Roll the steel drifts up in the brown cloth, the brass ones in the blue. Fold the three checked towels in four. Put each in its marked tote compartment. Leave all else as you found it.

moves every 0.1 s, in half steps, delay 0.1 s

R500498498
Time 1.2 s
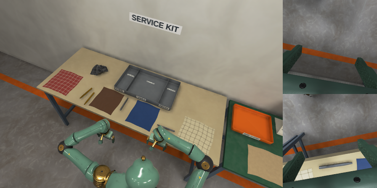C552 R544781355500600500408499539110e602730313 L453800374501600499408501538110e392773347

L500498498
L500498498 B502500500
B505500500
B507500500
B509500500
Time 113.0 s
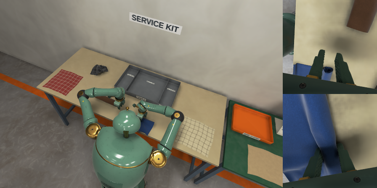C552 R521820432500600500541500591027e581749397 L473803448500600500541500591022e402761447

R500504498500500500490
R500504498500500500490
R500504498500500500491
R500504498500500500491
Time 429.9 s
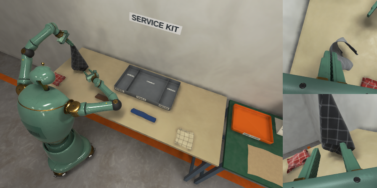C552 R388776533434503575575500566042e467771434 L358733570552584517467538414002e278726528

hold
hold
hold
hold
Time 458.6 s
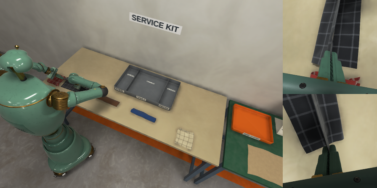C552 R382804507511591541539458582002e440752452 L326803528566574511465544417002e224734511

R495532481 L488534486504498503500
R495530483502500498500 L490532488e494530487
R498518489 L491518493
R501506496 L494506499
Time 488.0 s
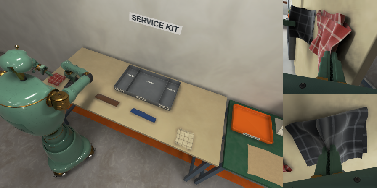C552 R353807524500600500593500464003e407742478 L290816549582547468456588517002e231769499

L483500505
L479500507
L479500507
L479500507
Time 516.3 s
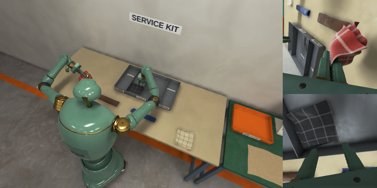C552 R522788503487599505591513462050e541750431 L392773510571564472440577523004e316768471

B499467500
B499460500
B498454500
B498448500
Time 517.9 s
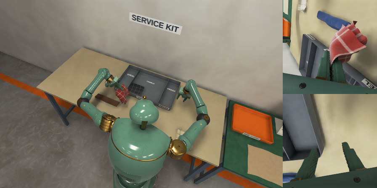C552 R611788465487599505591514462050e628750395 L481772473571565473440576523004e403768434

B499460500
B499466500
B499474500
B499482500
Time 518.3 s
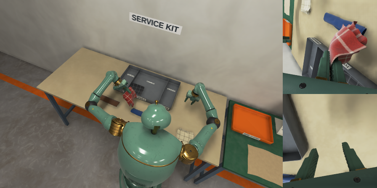C552 R626788459487599505591514462050e644750388 L496772466571565473440576523004e420768427

B499490500
hold
hold
hold
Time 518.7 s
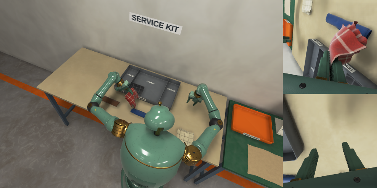C552 R629788457487599505591514462050e649750386 L499772465571565473440576523004e424768425

hold
hold
hold
hold
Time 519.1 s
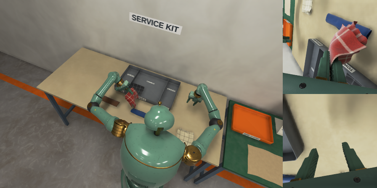C552 R629788457487599505591514462050e649750386 L499772465571565473440576523004e424768425

hold
hold
hold
hold
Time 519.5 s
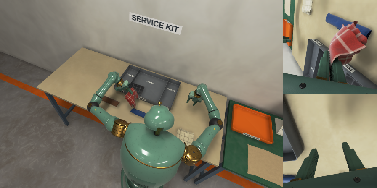C552 R629788457487599505591514462050e649750386 L499772465571565473440576523004e424768425

hold
hold
hold
hold
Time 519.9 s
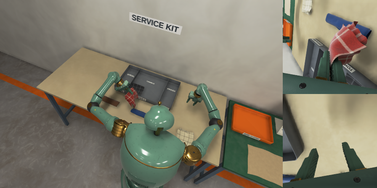C552 R629788457487599505591514462050e649750386 L499772465571565473440576523004e424768425

hold
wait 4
R505498481502500502500 L533498507503500507500
R510500461503500507503 L566498517506500513500
R515502454503500509500 L584496521509502518500
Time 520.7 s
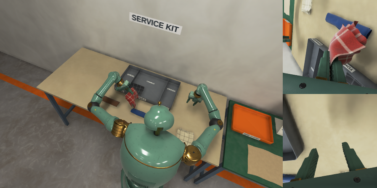C552 R629788456487599505591514462050e651750384 L502773465570566473439575524004e426768427

R515500454501500508500 L582496521509500518500
R511498455501500508500 L578496520510500516500
R511498455501500508500 L578496520510500516500
R513498456503498507500 L582496521510500516500
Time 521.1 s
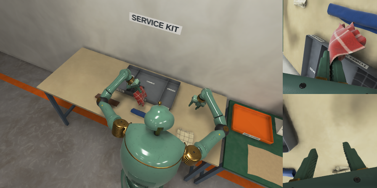C552 R632789446481598507590520462053e658752374 L519772470561576476430565529004e442768439

R513498456503498507503 L582496521509500518500e587482540
R511500453501500508500 L580496521509500518500
R511500455501500508500 L578496520510500516500
R509500455503500509500 L574498518508500513500
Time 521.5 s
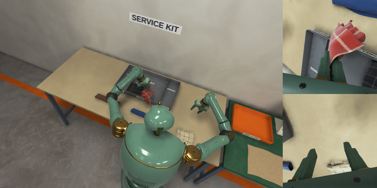C552 R635788437476597509589526463056e664754364 L537772475550584480422554533004e460763448

R507502455503500509500 L570502515506498513500
R505502454502500511500 L570504515506498511500
R505504456500500510500 L569504515506500511500
R507504457503500509503 L569504515506500511500
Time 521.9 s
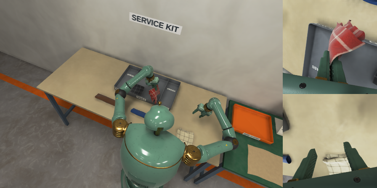C552 R637789427470595512587532464056e668756353 L553772478541590484417544535004e477757451

R505504456503500509500 L569504515506500511500
R505502454502500511500 L570502515506500511500e593478486
R505502454502500511500 L570502517506498511500
R505504456503500509500 L570504515506498513500
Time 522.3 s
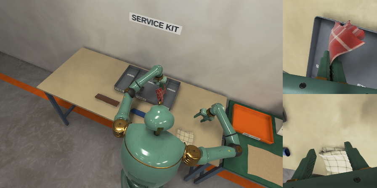C552 R638790417464592514585539464059e671757341 L568773482533593487414536537004e496752450

R504502460503500509500 L565506514506500513500
R504502474 L545520507507500509500
R502500490 L526534502505500507500
L514542504503500505500
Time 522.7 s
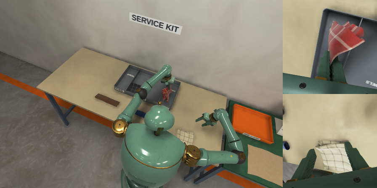C552 R639791409459590516583544465059e672756331 L581775484525596490411527538004e517744443

L514540504503500505500
L514540500503500507500
L512538500503500507500
L491524507
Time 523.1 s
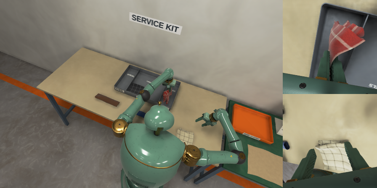C552 R639791410459590515583544465059e672756331 L584785485521597492410522538004e523745439

L470510513500498498500
L459502518
L457502515498500498500
L462502512498502498500
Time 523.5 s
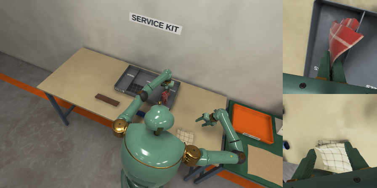C552 R639791410459590515583544465059e672756331 L580788488521598493410522538004e517750443

R500500498 L461502514499500496500
L463504514497500493500
L468506511495500491500
L472506510496500489500
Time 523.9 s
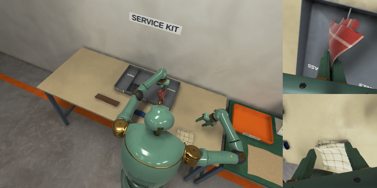C552 R639791409459590515583544465059e672756331 L572789491524597491411526538004e508754447

L472506510496500489500
L470504511496500489500
L470506511496500487500
L468510511495500483500
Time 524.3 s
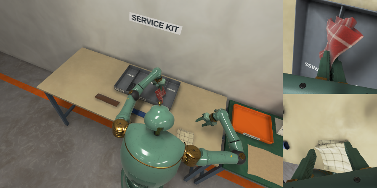C552 R639791409459590515583544465059e672756331 L565791494532594488413534537004e500758449

L466516513493500481500
L464516512491500478500
L466514511491500480500
L479508507496500487500
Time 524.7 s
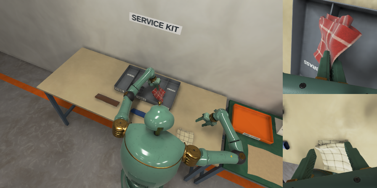C552 R639791410459590515583544465059e672756331 L558794497545588484419548535004e491764450

L493502503499500496500
hold
L500498498
hold
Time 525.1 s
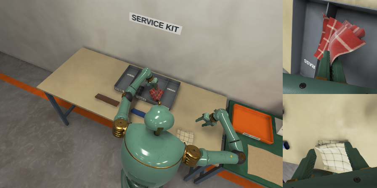C552 R639791409459590515583544465059e672756331 L555795498550585482422553534004e489766450

hold
hold
hold
hold
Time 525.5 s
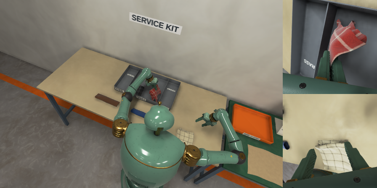C552 R639791410459590515583544465059e672756331 L555795498550585482422553533004e489766450

hold
hold
hold
hold
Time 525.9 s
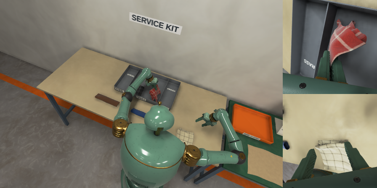C552 R639791410459590515583544465059e672756331 L555795498550585482422553533004e489766450

hold
hold
hold
hold
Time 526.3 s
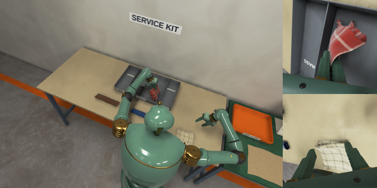C552 R639791410459590515583544465059e672756331 L555795498550585482422553533004e489766450

hold
hold
hold
hold
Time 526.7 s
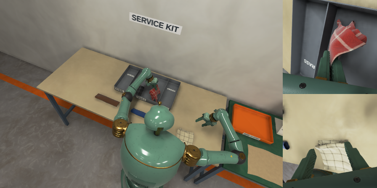C552 R639791409459590515583544465059e672756331 L555795498550585482422553533004e489766450

hold
hold
hold
hold
hold
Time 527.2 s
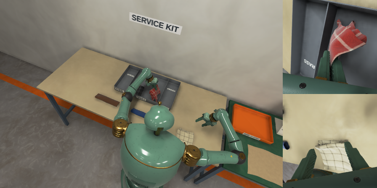C552 R639791409459590515583544465059e672756331 L555795498550585482422553533004e489766450

L500496498
L505480497503500505500
L509462497504500511500
L513454496506500515500
L513454494506500515500
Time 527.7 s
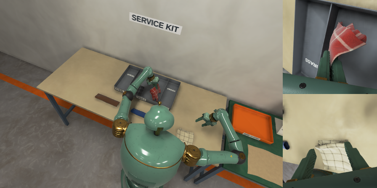C552 R639791410459590515583544465059e672756331 L557789497545588483419548535004e490763450

L511456496506500515500
L515458494506500515500
L535470483506500515500
L557482475505500517500
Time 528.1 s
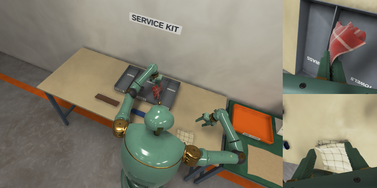C552 R639791410459590515583544465059e672756331 L560781496535593487414537536004e497753450

L567490470507500517500
L566492470507500517500
L555504474506500511500
L546516479503500507500
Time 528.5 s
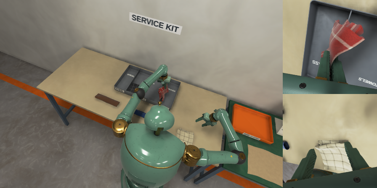C552 R639791409459590515583544465059e672756331 L575779490523597491411524538004e512746445

L541524482501500504500
L539524484503500505500
L524526490
L507528495
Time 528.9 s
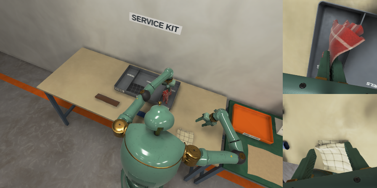C552 R639791409459590515583544465059e672756331 L583785486519598493410520538004e522745439

L498530500
L496528501
L483522505499500496500
L466514513497500491500
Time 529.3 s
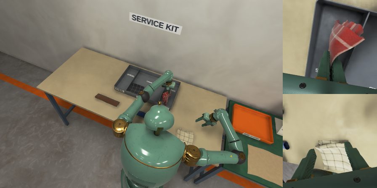C552 R639791410459590515583544465059e672756331 L583791486520598493410521538004e521749440

L455512517495500491500
L455512517495500491500
L461512514494500487500
L463512514493500481500
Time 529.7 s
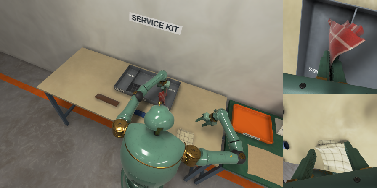C552 R639791410459590515583544465059e672756331 L574794490527596490412528537004e510756446

L461516516491500478500
L461516516491500478500
L463516514491500478500
L466518513493500479500
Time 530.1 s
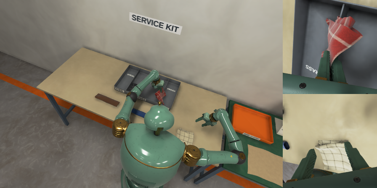C552 R639791410459590515583544465059e672756331 L566797494542590485418544535004e498764449

L466520511493500479500
L468518511493500481500
L479512507494500487500
hold
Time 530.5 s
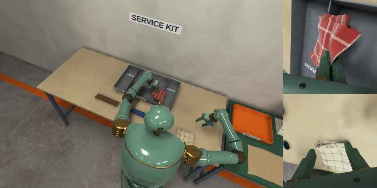C552 R639791410459590515583544465059e672756331 L559801497554582480425558532004e489770449

hold
hold
hold
hold
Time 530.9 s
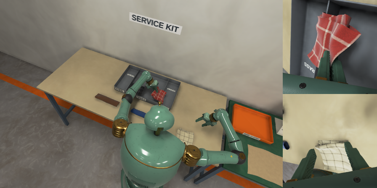C552 R639791409459590515583544465059e672756331 L559802497555581480426559532004e489771449

hold
hold
hold
L489504502499502496500
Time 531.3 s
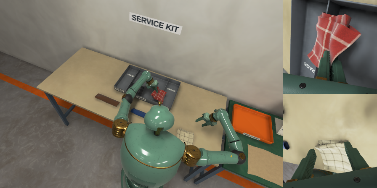C552 R639791409459590515583544465059e672756331 L559802497555581480426559532004e489771449

L481510507497502491500
L478514511495500491500
L478514509497498491500
L478512509497500491500
